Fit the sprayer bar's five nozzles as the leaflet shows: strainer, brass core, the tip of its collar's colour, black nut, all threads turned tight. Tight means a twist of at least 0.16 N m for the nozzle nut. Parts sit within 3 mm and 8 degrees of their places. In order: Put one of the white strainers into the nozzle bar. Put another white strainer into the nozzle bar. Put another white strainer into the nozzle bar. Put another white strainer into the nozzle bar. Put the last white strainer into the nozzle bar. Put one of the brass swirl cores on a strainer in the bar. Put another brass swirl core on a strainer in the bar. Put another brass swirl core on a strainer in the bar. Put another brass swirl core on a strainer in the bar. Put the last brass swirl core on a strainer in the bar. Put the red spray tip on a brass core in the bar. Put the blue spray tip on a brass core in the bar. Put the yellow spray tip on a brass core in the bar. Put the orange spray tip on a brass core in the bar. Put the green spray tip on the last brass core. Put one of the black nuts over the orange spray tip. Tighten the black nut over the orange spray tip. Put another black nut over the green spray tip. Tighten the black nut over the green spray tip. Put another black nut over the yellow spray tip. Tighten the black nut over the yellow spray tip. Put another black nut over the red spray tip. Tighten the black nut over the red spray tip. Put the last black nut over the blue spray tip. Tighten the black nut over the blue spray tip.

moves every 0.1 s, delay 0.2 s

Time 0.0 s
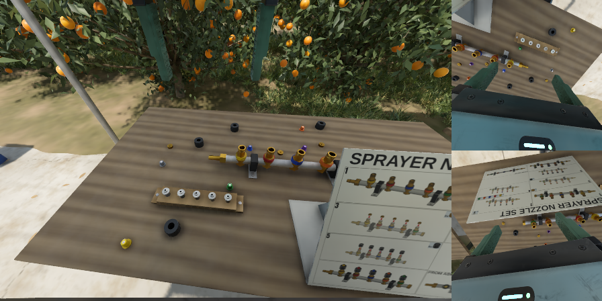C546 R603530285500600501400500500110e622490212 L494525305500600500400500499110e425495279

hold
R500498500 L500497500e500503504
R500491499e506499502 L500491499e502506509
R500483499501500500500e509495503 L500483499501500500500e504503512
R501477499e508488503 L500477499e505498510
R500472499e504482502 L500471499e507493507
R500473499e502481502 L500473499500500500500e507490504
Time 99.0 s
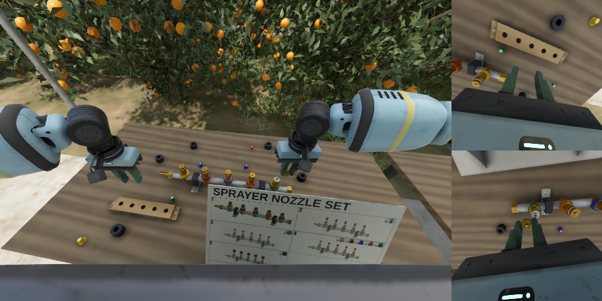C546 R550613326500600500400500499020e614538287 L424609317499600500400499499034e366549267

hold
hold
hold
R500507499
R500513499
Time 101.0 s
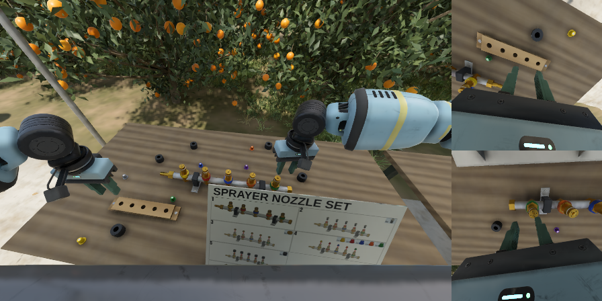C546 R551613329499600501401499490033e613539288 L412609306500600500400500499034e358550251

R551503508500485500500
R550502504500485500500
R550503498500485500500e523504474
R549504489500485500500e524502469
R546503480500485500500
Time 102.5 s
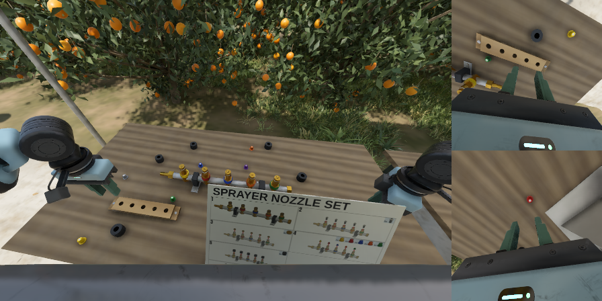C546 R610621298500600502440501420033e646552232 L411609306500600500400500499034e358550251

R502534496500490500500
R500525498500493500500
R500513500
R500504500500499500500
R500500500
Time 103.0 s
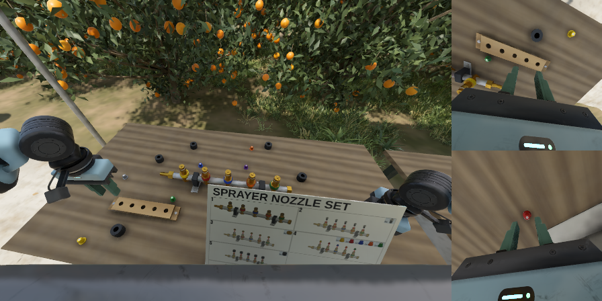C546 R611638294500600501455501411033e646554230 L411609306500600499400500499034e358550251

hold
R500501500
R500507500
R499514500
R499517500
R500516500
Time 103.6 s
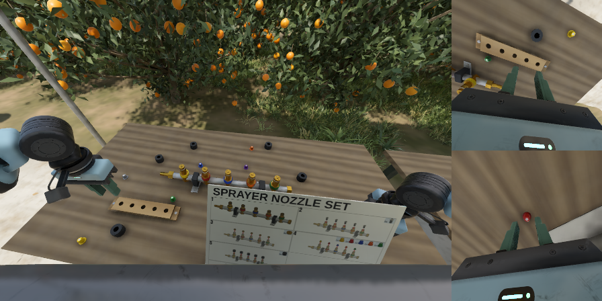C546 R611640294500600501456501410033e646554231 L411609306500600499400500499034e358550251

R501513500
R500509500
R500505500
hold
R500500500
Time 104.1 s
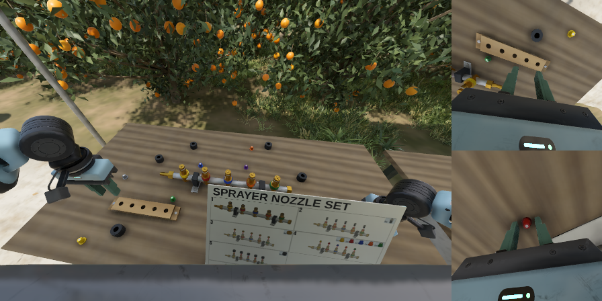C546 R611647294500600501456501410033e645554235 L411609306500600499400500499034e358550251

R500499500500500500467
hold
R500500500
hold
hold
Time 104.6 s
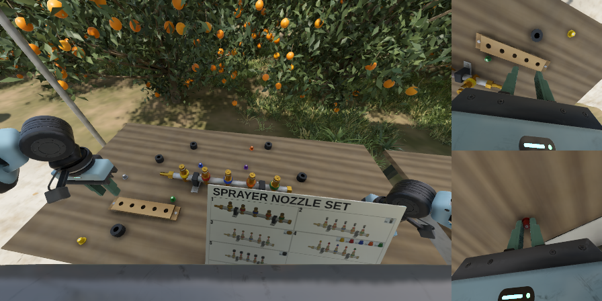C546 R611647294500600501456501410014e645554235 L411609306500600499400500499034e358550251

hold
R500493500
R500485500
R499474500500503500500
R499464500500506500500
R498455500500508500500
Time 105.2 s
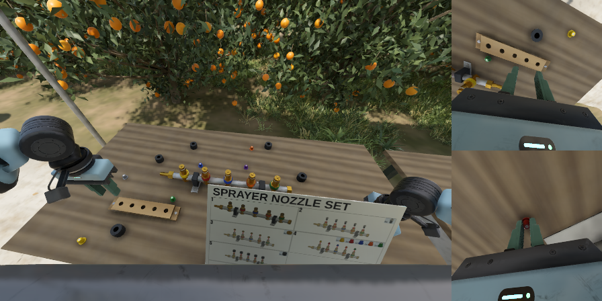C546 R611643294500600501455501411014e645554233 L411609306500600499400500499034e358550251

R497450500500508500500
R497447500499509500500
R496447500499509500500
R494447501500509500500
R490449502500509500500
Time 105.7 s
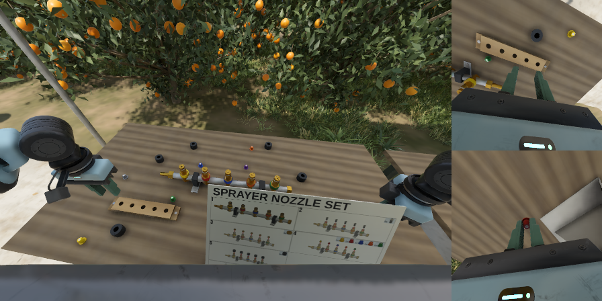C546 R610617294500600501442501419014e646553226 L411609306500600499400500499034e358550251

R479457507499509500500
R467469512499509500500
R456485515500509500500
R451497517500509500500e491483546
R449503517500509500500e486482549
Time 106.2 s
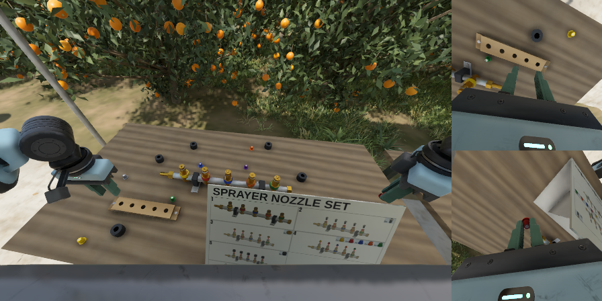C546 R599595298500600501429501430014e645549234 L411609306500600499400500499034e358550251

R450504517500510500500e482483549
R449507517500510501500e478487549
R449506518501509501500
R449506517500509500500
R450505517500509500500
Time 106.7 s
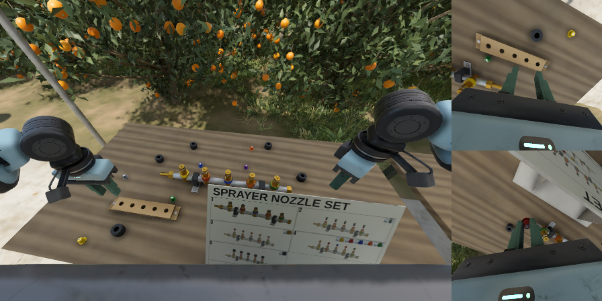C546 R574597306500600501419501442014e636541260 L411609306500600499400500499034e358550251

R450506517501509501500e463493542
R449505517501509501500
R449505517500509500500
R449505517500509500500
R449506517501510501500e455499529
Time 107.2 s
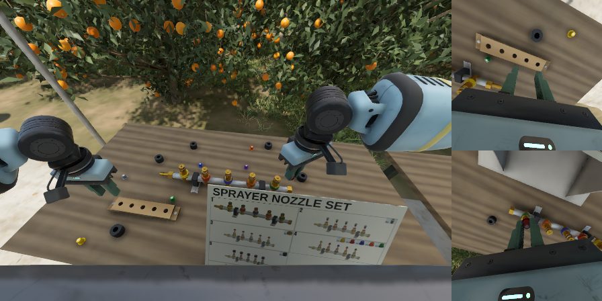C546 R544600315500600500409500458014e617536284 L411609305500600499400500499034e358550250

R450506517501509501500e454499525
R450506517501509500500e452501522
R449506517500509500500e451504519
R449505517501509501500e450504516
R450506516501509501500e451505512
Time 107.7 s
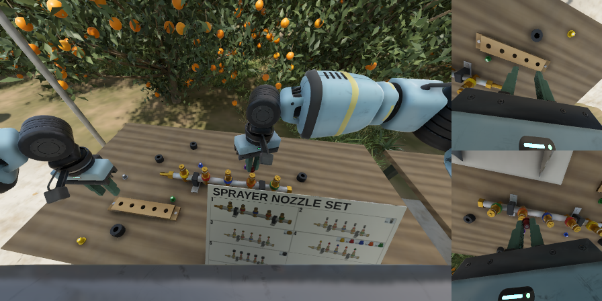C546 R516603324500600500403500474014e592537300 L411609306500600500400500499034e358550251

R450505516500509500500
R450505517500509500500
R453509515501508501500
R460510514501507501500
R472513510501506501500
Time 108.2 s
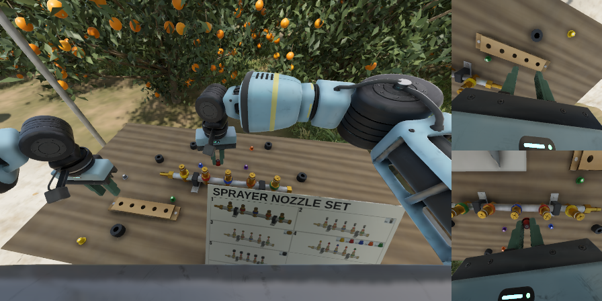C546 R489607333500600500400500491014e563540306 L411609306500600499400500499034e358550251

R484516506500505500500
R493511503
hold
R501500501
hold
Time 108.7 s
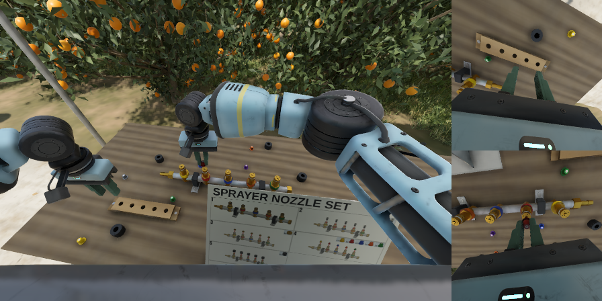C546 R478612336500600500400500499014e548546305 L411609306500600499400500499034e358550251

hold
hold
R500507500e501499499
R501513499
R501514499
R500512500
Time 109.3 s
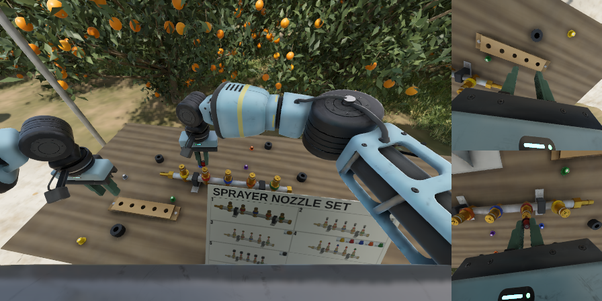C546 R478613336500600500400500499014e548546305 L411609306500600499400500499034e358550251

R500509501
R500507500
R500504500
hold
hold
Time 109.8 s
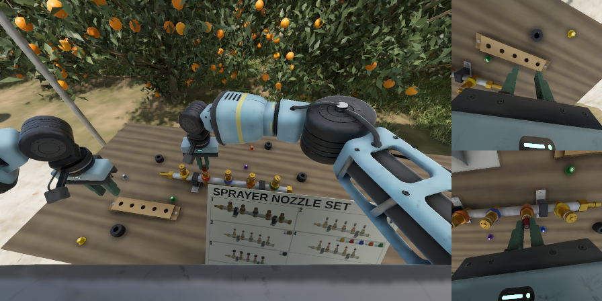C546 R478619336500600500400500499014e548549305 L411609306500600499400500499034e358550251

R500501500500500500520
hold
hold
hold
R500495500 L503496503500498500500
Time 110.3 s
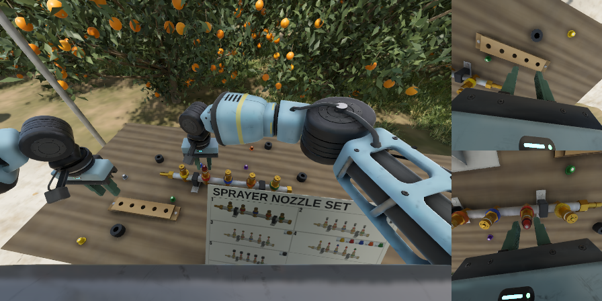C546 R478620336499600500400499499034e548549305 L411609306500600499400500499034e358550251

R500485499 L507489507500496500500
R506478499 L515488516500494500500
R516476500 L525495525500492500500
R529481499 L533502531500491500500e522497542
R542488499e543486501 L536506535500490500500e526497543
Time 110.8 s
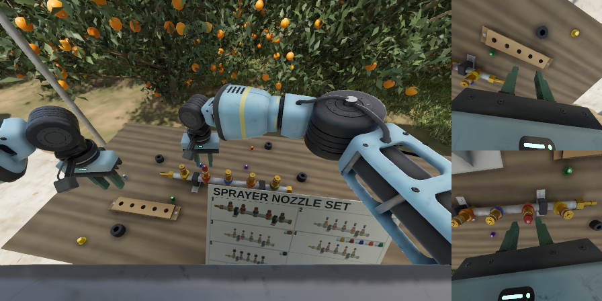C546 R480613336500600501400500499034e549546305 L416605311500600500400500492034e360549255

R550495497e549489499 L537507536501489500500
R551497497 L537508535501489500500
R551499496 L536509535500489499500
R551498497 L536508536500489499500
R551498497e545495488 L537507536501490500500
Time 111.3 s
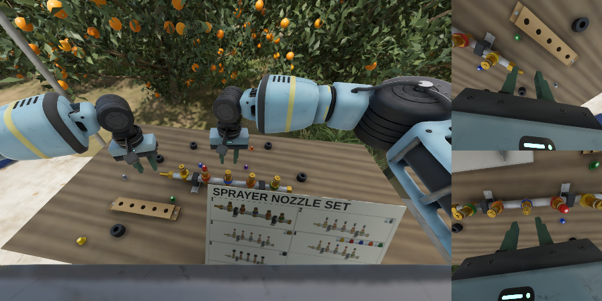C546 R501609335499600501400499499034e571541305 L433608327499600499403499475034e374549278

R551498497e544495485 L537507535501490500500
R551498497e544497482 L536509535501489500500
R551498497e542499480 L535513534500489500500
R551498497e539500479 L532520532500490500500
R551498497e539500476 L528529528501490500500
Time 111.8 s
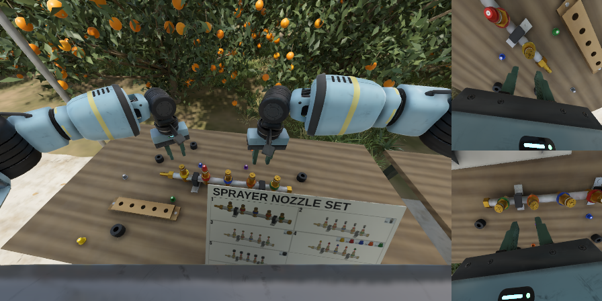C546 R531607334499600501400499499034e596539298 L454613348500600499411500454034e396552295

R551499497e536501475 L523536523501490500500
R551498497 L517537517501490500500
R551498497 L510534511501492500500
R550498497 L505529507501494500500
R548499497 L502519504501496500500
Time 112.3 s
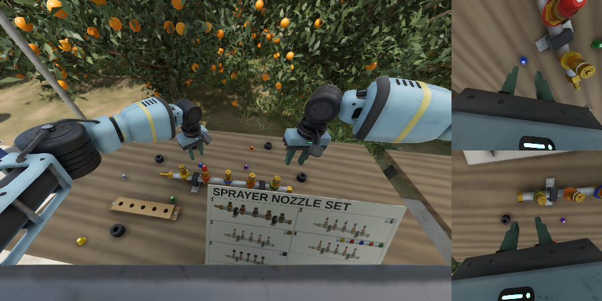C546 R559606332500600501400500499034e617539285 L467630361500600499421500439034e417560303

R545502497e522502474 L500509501
R536507498
R523512499
R512512500500500500500
hold
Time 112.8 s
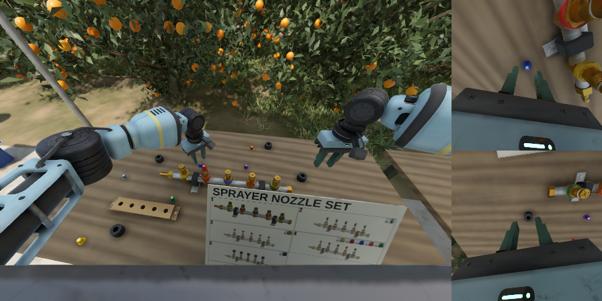C546 R582608331500600501400500499034e630542272 L468636362500600500424500435034e421565303

L500500500
R500500500
hold
L500504500e502498500
L500511500
L501516500
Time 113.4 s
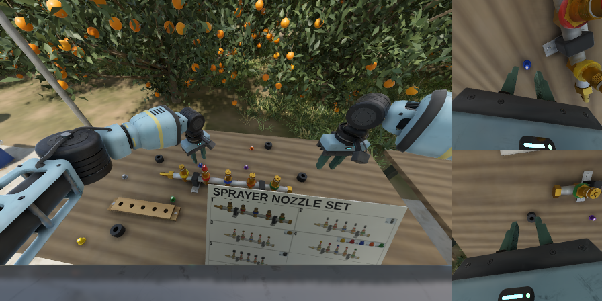C546 R584610331500600501400500499034e631543270 L468636362500600500424500435034e421565303

L501519498
L500516499
L500512500
L500508500
hold
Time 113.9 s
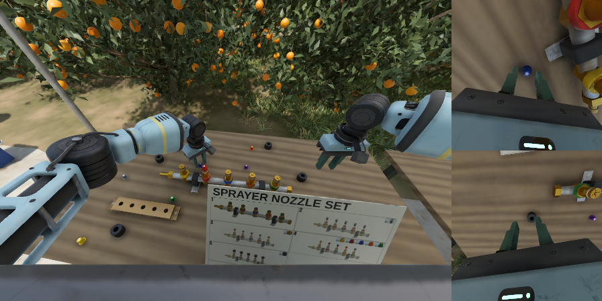C546 R584610331500600501400500499034e631543270 L468644362500600500424500435034e423569302

hold
L500499500500500500466
hold
hold
hold
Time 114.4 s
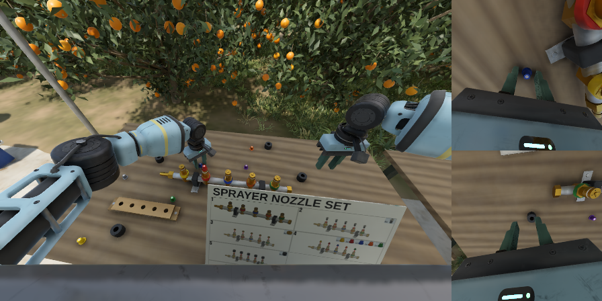C546 R584610331500600501400500499034e631543270 L468646362500600500424500435026e424570302

hold
hold
L500494500
L500485500
L502474499500504500500
L504467496500510500500
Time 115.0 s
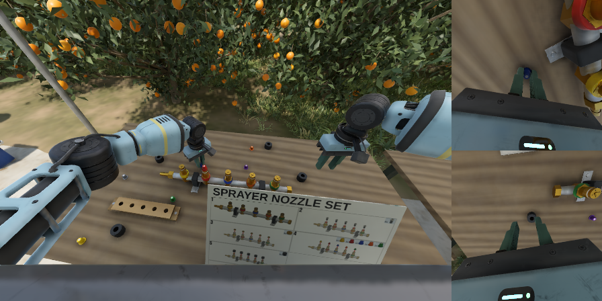C546 R584610331500600501400500499034e631543270 L468644362500600500424500435014e424570302

L509459492500513500500e492476503
L513456488499515500500e494474503
L517455485499515500500e497475502
L520457483499515500500e500478501
L524462479500516500500e503480501
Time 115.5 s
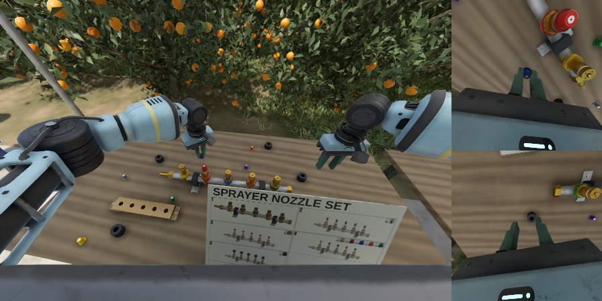C546 R584610331500600501400500499034e631543270 L472624358500600500412500452014e420559303

L529471473500516500500e507484502
L534480469500516500500
L536488468500515500500
L535495469499514500500
L532500473499513500500
